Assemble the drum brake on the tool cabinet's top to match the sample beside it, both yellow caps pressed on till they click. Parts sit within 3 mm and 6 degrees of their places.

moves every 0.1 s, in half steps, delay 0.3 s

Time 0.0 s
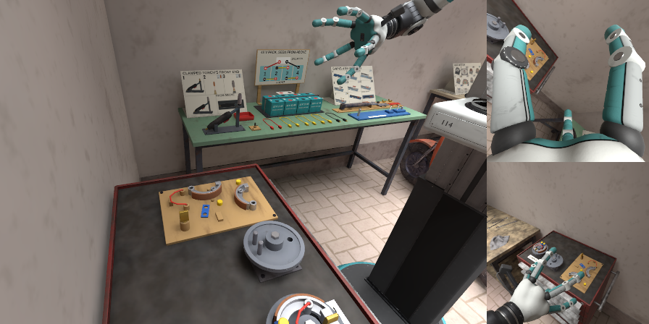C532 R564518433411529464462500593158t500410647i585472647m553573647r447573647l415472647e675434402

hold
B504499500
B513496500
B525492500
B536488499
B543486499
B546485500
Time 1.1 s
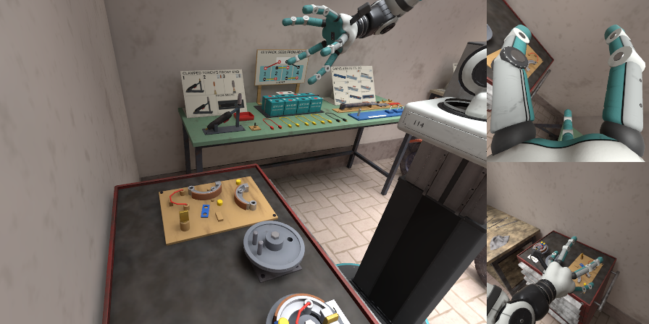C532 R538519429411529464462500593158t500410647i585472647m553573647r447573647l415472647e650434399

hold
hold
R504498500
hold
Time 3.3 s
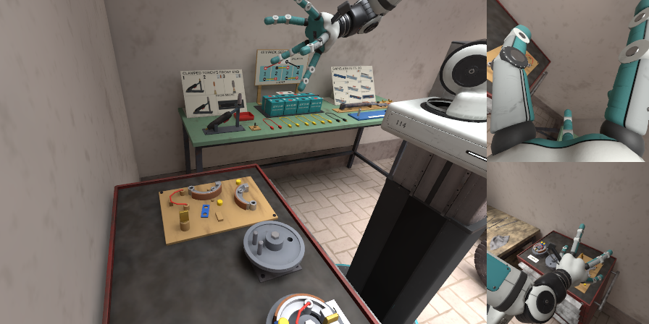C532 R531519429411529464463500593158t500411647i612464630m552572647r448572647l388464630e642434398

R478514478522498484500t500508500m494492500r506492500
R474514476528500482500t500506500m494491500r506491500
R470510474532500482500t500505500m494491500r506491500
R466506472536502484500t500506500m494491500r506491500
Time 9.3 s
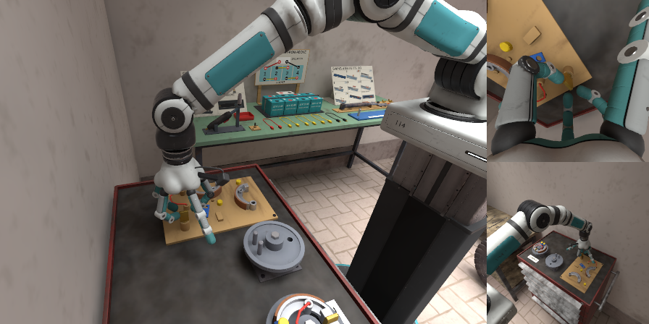C532 R472605362501600500406501465030t500477632i613463629m514519633r487519633l387463629e557489383

Rt500505500
Rt500505499m497495499r503495499
R502498502t500505499m497495499r504495499
Rt500505500m497496500
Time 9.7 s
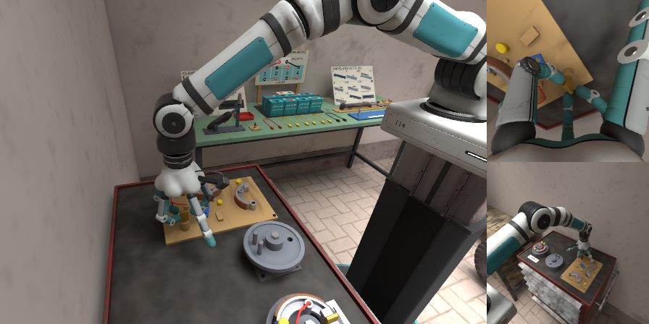C532 R472606362501600500406501465023t500481633i613463629m512516633r489515633l387463629e557490383

Rt500501499i499500501m499499499r501499499l501500500
Rt500504496i497501503m497497496r503497496l503501503
Rt500507493i494502505m495494493r505494493l506502505
Rt500508493i493503507m494493493r505493493l506502505
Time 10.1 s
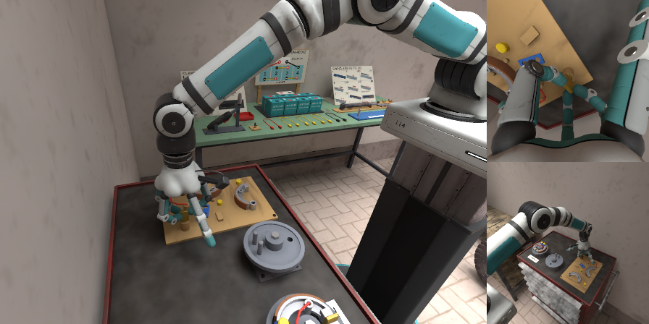C532 R472606362501600500406500465017t500484633i613463629m510513634r490513634l387463629e557490383

Rt500508494i494502505m494493494r506493494l507502505
Rt500508495i494502505l506502505
Ri494502505l506502504
Ri494502504l506502504
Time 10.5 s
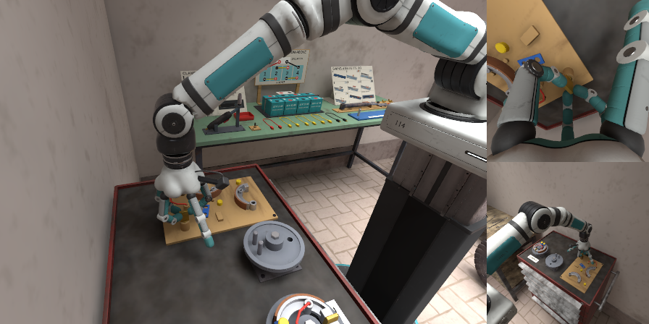C532 R472606362501600500406500465016t500484631i606466635m510513632r490513632l395466636e557490383

hold
R502496500l505502503
R502488500i496501502l505502503
R502476502i495502503m493493494l505502503
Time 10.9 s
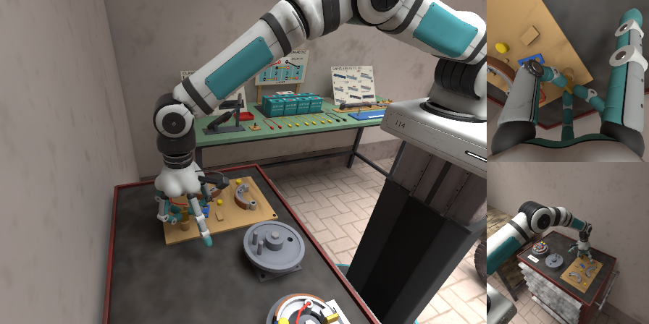C532 R472606362500600500406500465016t500484632i599468640m510513632r490513633l402468641e557490383

R504458502
R508444500i495502502l503501501
R522434496
R538430492i497501501l502500501
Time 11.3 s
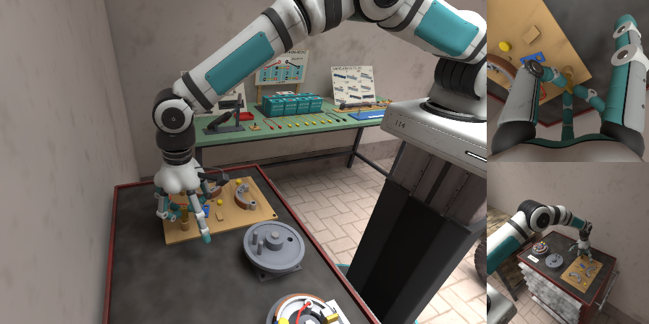C532 R472601362500600500406500465016t500484632i595469643m510513633r490513633l407470644e558487383

R558432486i498500501l502501501
R578440482
R598452479
R612468475
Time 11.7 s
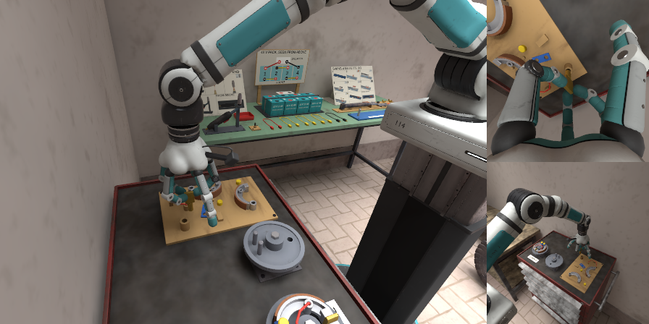C532 R480587360500600500406500465016t500484632i591471644m510513633r490513633l409470645e566473383

R616490473
R618510475
R614528475
R608540477
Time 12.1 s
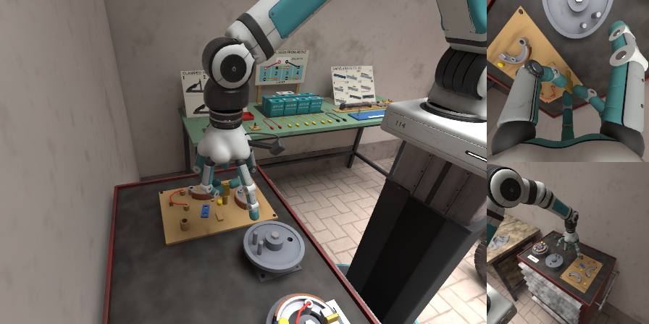C532 R503581354500600500406500465016t500485632i590471645m510513633r490513633l411471645e580457382

R592546481
R574544486
R552534490
R532522496t500507495m493493493r507493493
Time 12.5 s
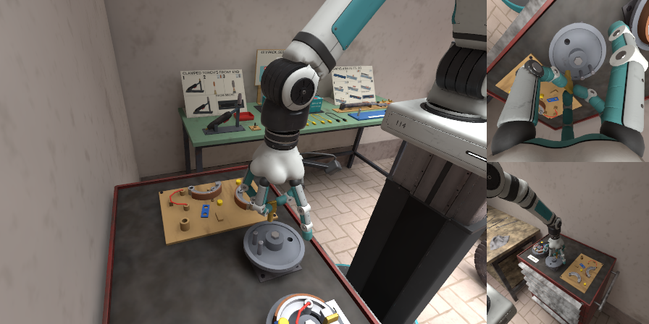C532 R526589349500600500406500465016t500485632i590471645m510513633r490513633l411471645e589452379

R514510500
hold
R502498502
hold
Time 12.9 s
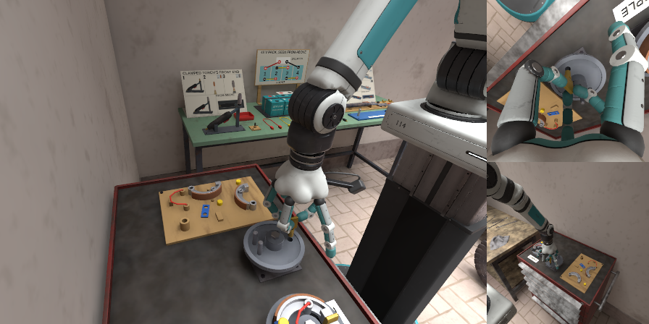C532 R534595347500600500406500465016t500484632i590471645m510513633r490513633l411471645e589452377

hold
R500500504500502500500
R500502504500502502500
R500504504498502502500
R502504502498504502500
R502504502
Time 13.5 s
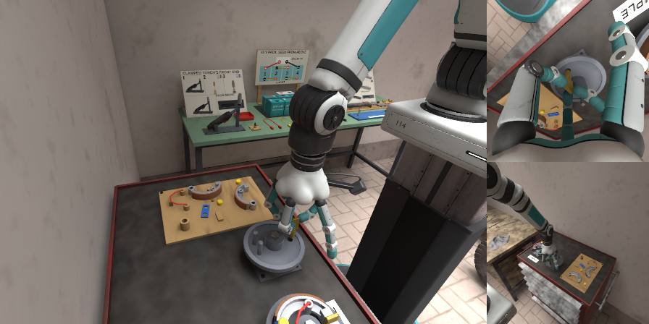C532 R534595347500600500406500466016t500484632i590471645m510513633r490513633l411471645e589452377

R500504502500500502500
R500506504
R502506504
R502506502
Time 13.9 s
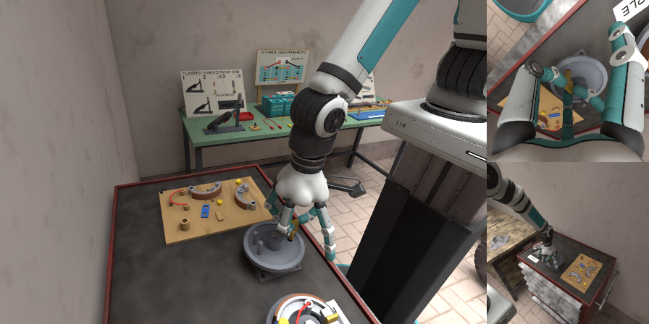C532 R534597347499600499405499468016t500484632i590471645m510513633r490513633l411471645e589453376

R500508502
R500508502
R502508502
R502508502
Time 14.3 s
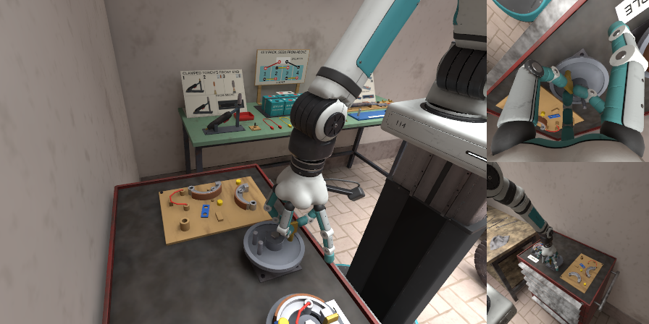C532 R534598347499600500405499467016t500484632i590471645m510513633r490513633l411471645e587454376

R502508504
R500508504
R502508502
R502506502t500506496m492493493r508493492
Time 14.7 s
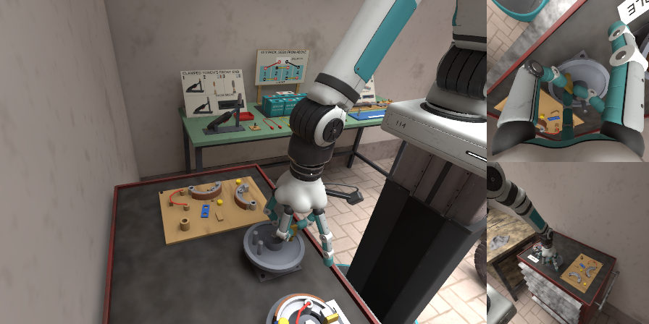C532 R534601347499600500405499467016t500484632i590471645m510513633r490513633l411471645e586455375

R502504502t500505497m494495494r506494494
R500502504t500502499m498498498r502498498
Rt500499500m500501500r500501500
hold
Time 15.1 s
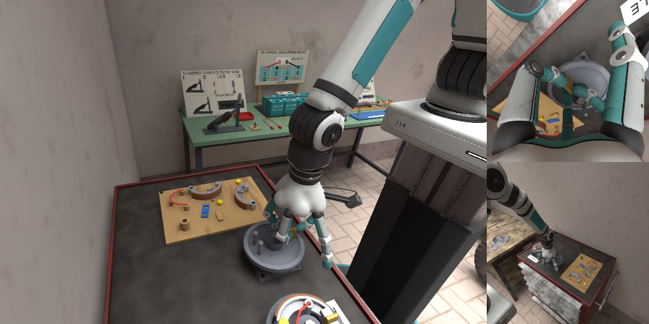C532 R534603347499600500405499467016t500484632i590471645m510513633r490513633l411471645e585456375

R502498502t500499500m501501500r499501500
Rt500499500r499501500
Rt500497499m502502499r498503499
Rm502502500
